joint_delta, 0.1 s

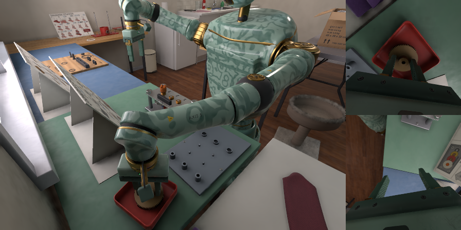R joints 138 58 -103 107 -112 122 61, 492 -293 200, 0 0 -100, 81 59 0, 80. L joints 105 16 -93 29 126 -106 -78, 716 263 29, 0 0 -100, 83 -56 0, 39. Torso joints 182. Base. Camera 791 510 461, -43 -68 -59, -84 54 -1

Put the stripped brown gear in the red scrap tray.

L501500500499501498500500 B500500500
